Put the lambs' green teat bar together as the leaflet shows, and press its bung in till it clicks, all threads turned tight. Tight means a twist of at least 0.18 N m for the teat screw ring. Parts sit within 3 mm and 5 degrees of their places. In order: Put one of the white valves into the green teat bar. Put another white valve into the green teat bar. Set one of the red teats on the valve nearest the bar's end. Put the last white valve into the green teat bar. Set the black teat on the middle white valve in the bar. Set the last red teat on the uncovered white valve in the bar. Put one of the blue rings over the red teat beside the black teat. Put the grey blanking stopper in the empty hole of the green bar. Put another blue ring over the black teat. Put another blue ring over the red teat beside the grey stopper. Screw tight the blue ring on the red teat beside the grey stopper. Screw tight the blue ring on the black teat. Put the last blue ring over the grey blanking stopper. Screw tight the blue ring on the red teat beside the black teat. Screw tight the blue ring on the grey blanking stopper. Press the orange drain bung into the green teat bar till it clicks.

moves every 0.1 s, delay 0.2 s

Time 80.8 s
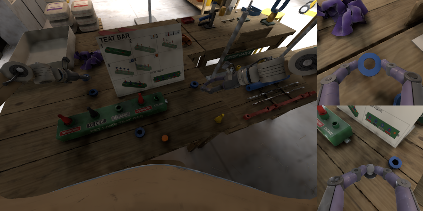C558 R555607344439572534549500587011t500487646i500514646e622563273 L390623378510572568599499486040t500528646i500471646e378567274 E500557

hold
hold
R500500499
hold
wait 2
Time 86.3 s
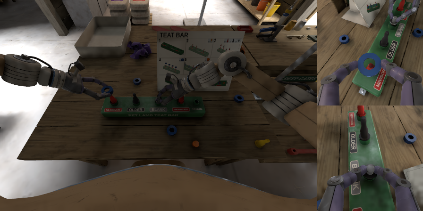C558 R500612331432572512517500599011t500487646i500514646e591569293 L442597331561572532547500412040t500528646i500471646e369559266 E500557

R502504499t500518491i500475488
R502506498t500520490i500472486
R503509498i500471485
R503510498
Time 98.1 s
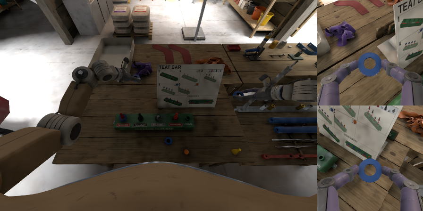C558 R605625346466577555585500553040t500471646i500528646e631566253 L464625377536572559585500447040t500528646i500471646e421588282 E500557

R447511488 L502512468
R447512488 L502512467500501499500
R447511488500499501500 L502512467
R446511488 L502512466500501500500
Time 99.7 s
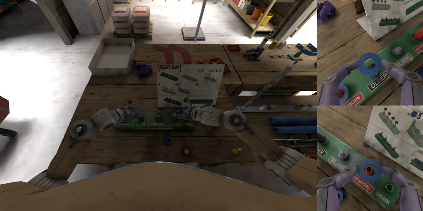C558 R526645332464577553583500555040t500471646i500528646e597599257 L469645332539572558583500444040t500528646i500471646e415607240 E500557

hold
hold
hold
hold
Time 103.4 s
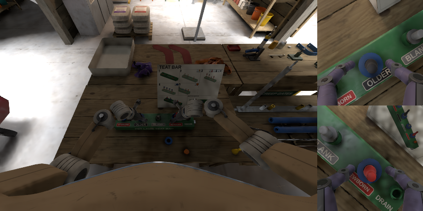C558 R526665333481595527573495568059t500462646i500538646e578596272 L470664333519594529589496454060t500538646i500462646e430605256 E500557

R499496499491450489500 L501497499487479507500
R501496498497447495500 L500498498495490503500
R501497497499445499500 L500498498499498501500
R501498497500444500500
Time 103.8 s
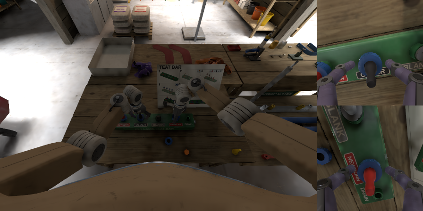C558 R525664333499600501520500598060t500462646i500538646e559579290 L470664332501600501599499488060t500538646i500462646e442596270 E500557

R501498499500444500500
R501498499500445500500
R500497498500445500500
R500498497500444500500
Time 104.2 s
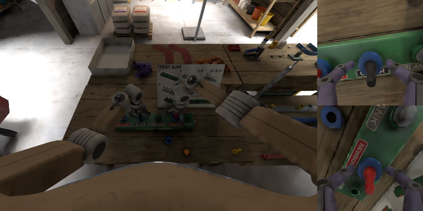C558 R525664333500600500445500584060t500462646i500538646e557575293 L470664333500600500600500490060t500538646i500462646e443596271 E500557

R500498497500444500500
R500498498500444500500
R500498498500444500500
R501498497500444500500
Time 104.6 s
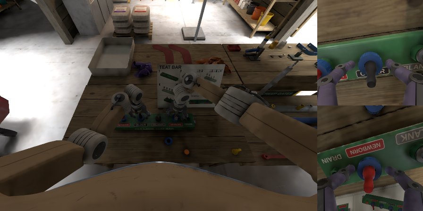C558 R525664333500600499402500520060t500462646i500538646e555572294 L470664333500600500600500490060t500538646i500462646e443596271 E500557

R501497497501445500500
R501497497501444500500
R501498497500444500500
R500498498500444500500
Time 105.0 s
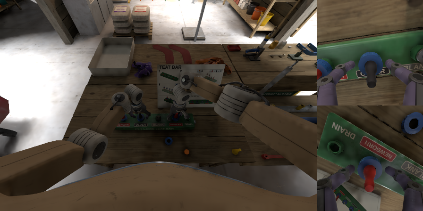C558 R525664333500600500416500445060t500462646i500538646e555570295 L471664333500600500600500490060t500538646i500462646e443596271 E500557

R500498498500445500500
R501498498500444500500
R501498498500444500500
R501498497500444500500
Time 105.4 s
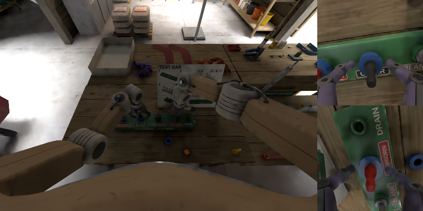C558 R525664333500600500480500402060t500462646i500538646e554568296 L470664333500600500600500490060t500538646i500462646e443596271 E500557

R500497497501444500500
R501498497501445500500
R501498498500444500500
R501498498500445500500
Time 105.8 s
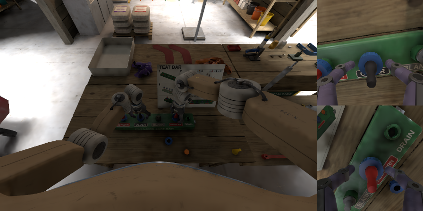C558 R525664333500600500555500417060t500462646i500538646e554566297 L470664333500600500600500490060t500538646i500462646e443596271 E500557

R500498498500444500500
R501498497500444500500
R500498498500444500500
R501498498500447500500
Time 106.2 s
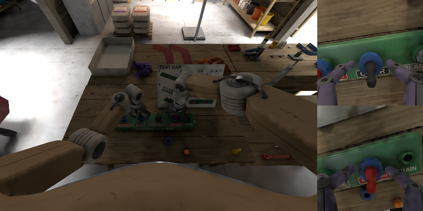C558 R525664333500600500598500481060t500462646i500538646e554563298 L470664333500600500600500490060t500538646i500462646e443596271 E500557

R500498498500464500500
R501498498500485500500
hold
hold
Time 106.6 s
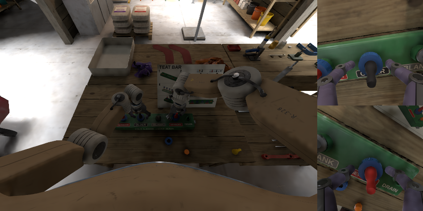C558 R525664333500600500588500547060t500462646i500538646e553560299 L470664333500600500600500490060t500538646i500462646e443596271 E500557

hold
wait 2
R501498497
hold
hold
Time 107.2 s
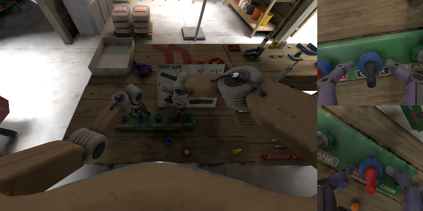C558 R525664333500600500587500550060t500462646i500538646e553559299 L470664333500600500600500490060t500538646i500462646e443596271 E500557

hold
R501498498500501500500t500505500i500495500 L500499498500501500500t500495500i500505500
R501498499500502500500 L500499498500502500500
Rt500505500i500495500 Lt500495500i500505500
Rt500505500i500495500 Lt500496500i500505500
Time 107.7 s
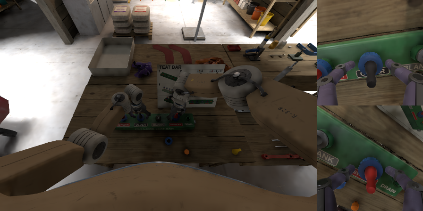C558 R526664333500600500587500550058t500463646i500537646e553559299 L471664332500600500599500490058t500537646i500463646e443596271 E500557

Ri500495500 Lt500496500i500505500
Rt500504500i500495500 Lt500496500i500505500
Rt500499500i500495500 Lt500501500i500505500
Rt500504499i500493499 Lt500501500i500505500
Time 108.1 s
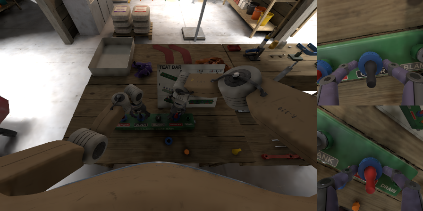C558 R526664333500600500588500548045t500469646i500531646e553559299 L471664332500600500599500488046t500531646i500469646e443596271 E500557

Rt500514496i500480494 Lt500491498i500512497
R500498498500504500500t500523493i500469488 L500498498500504500500t500481495i500524492
R500498498500523500500t500524492i500466486 L500498498500523500500t500475492i500534486
R500498498501544500500t500525492i500465486 L500498499500544500500i500534486
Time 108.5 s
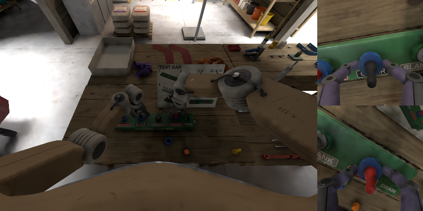C558 R526664333500600500588500548041t500471645i500528646e553559299 L470664332500600500599500488041t500530646i500473646e443596271 E500557

R500498498501556500500 L500498499500555500500t500475492i500535485e494490516
R501498498500559500500 L500498499500559500500
R501498498500558500500t500523492 L500498499500558500500t500476492
R501498498500558500500 L500498498500558500500
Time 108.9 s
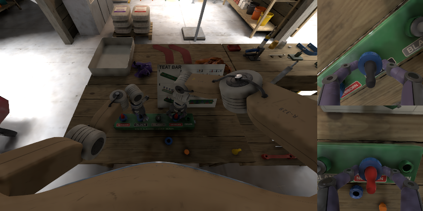C558 R525664333500600500599500489039t500472645i500528646e554562298 L471664332500600500574500433039t500528646i500473646e441594274 E500557

R500498498500559500500 L500498498500559499500
R500498498500559500500 L500498498499559500500e495481521
R500498498500559500500 L499498499499558500500
R500498498501558500500 L499498499500557500500
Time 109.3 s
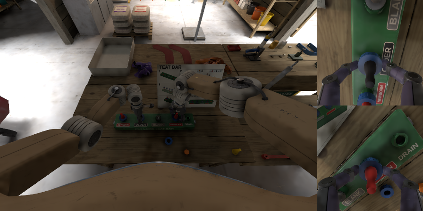C558 R526664333500600500560500420039t500472645i500529646e554565297 L471664332500600500502500400039t500528646i500473646e439590279 E500557

R500498497501559500500 L499498498500559500500
R500498498500559500500 L500498498500559500500
R500498498500559500500 L500498498499559500500
R499498498500558500500 L499498498499557500500
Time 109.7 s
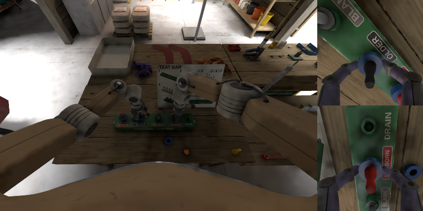C558 R526664333500600500482500402039t500473645i500529646e554568296 L471664332500600501428500431039t500528646i500473646e437584286 E500557

R499498498501558500500 L499498498500558500500
R499498498501557500500 L499498498500557500500
R499498499501558500500 L499498498500557500500
R500498499500559500500 L499498498500559500500
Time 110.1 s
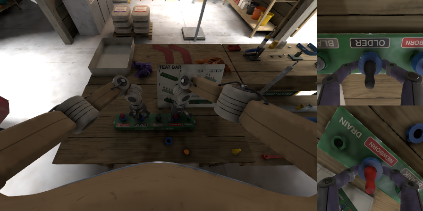C558 R526664333501600500416500446039t500472645i500529646e554570295 L471664332500600500400500505039t500528646i500473646e437579290 E500557

R500498499500558500500 L499498498500558500500
R500498499501558500500 L499498498500558500500
R500498499501559500500 L499498499500559500500
R500498499501559500500 L499498498500559500500
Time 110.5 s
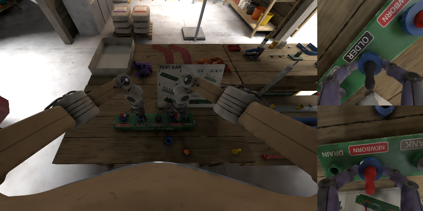C558 R526664333500600499403501525039t500472645i500528646e554572294 L471665332500600500435500576039t500528646i500473646e438576293 E500557

R500498499501559500500 L499498498500559500500
R500498499501559500500e501504498 L499498498500559500500
R500498499500558500500 L499498499501558500500
R500498499500559500500 L499498498501559500500
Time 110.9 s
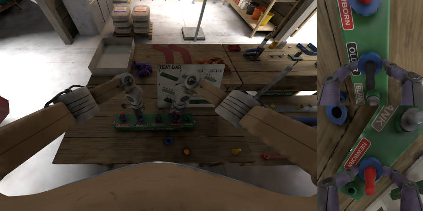C558 R525665333500600499452501588039t500472645i500528646e557575292 L471665332500600500512500599039t500528646i500473646e439572294 E500557

R501498499500558500500 L499498498500558500500
R501498499501558500500 L500498499500558500500
R501498499501559500500 L500498499500559500500
R501498499500559499500 L500498498501558500500
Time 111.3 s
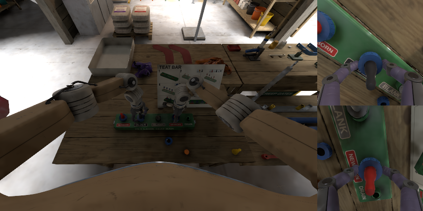C558 R525665333499600499532501595039t500472646i500528646e558578291 L471665332500600500581500558039t500528646i500473646e440570295 E500557

R501499499500558500500 L500498498501558500500
R500498499500555500500 L499498498500555500500
R501498498501536500500e499512489 L500498498500536500500
R501498498500514500500 L500498498500514500500
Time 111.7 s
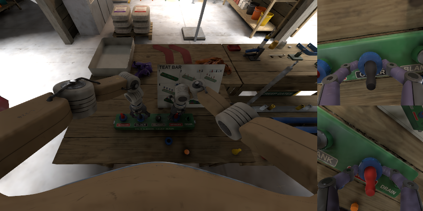C558 R526665333499600500591501541039t500472646i500528646e559583287 L471665332500600500598500480039t500528646i500473646e441567297 E500557

hold
hold
R500498498501498499500t500518494i500473490 L500498498500499500500t500482494i500527490
R500498498501497500500t500506499i500490498e499501499 L500498498500498500500t500494499i500510498
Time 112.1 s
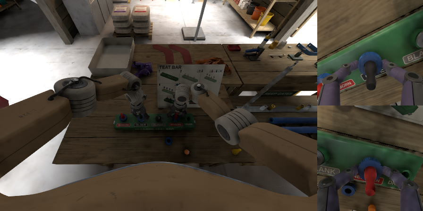C558 R526665333499600499598501520039t500472646i500528646e559586284 L471665332500600500592500460039t500528646i500473646e442566297 E500557

Rt500499500i500501500e499501499 Lt500501500i500499500
R500498498500496500500t500497500i500503500 L500498498501497500500t500503500i500497500
R500499498500488500500t500496500i500505500 L500498498501488500500t500505500i500496500
R500498498500476500500t500491500i500510500 L499498498500477500500t500509500i500490500
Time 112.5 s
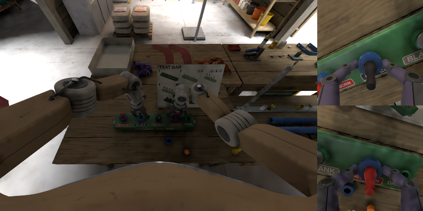C558 R526665333499600500598501522043t500469646i500529647e559587283 L471665333500600500592500462043t500530646i500471647e442566297 E500557

R500498499500462500500t500493500i500508500 L499498497500462500500t500507500i500492500
R500498499500450500500t500496500i500505500 L499498497500450500500t500504500
R501498498500444500500i500501500 L499499497500444500500
R501498498500444500500 L499498498500444500500
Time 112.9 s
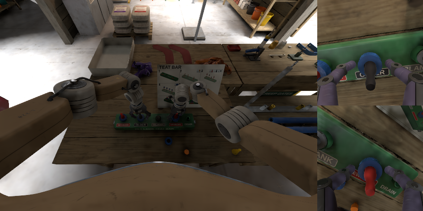C558 R525665333500600500581500558059t500461646i500538647e559585285 L471665332500600500600500501059t500538646i500463647e441567297 E500557

R501498498500444500500 L500498497500444500500
R500497498500443500500 L499498497500443500500
R500497498500444500500 L499499497500444500500
R500498498500444500500 L499498498500444500500
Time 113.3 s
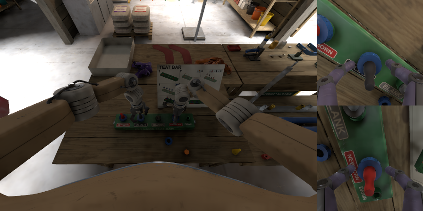C558 R526665333500600500515500599060t500461646i500538647e559580289 L471665333500600500570500572060t500539646i500462646e441569295 E500557

R500498498499443500500 L500498497500443500500
R500498498499443500500 L499498497500443500500
R500497498500443500500 L499498497500443500500
R500497498500443500500 L500498497500443500500
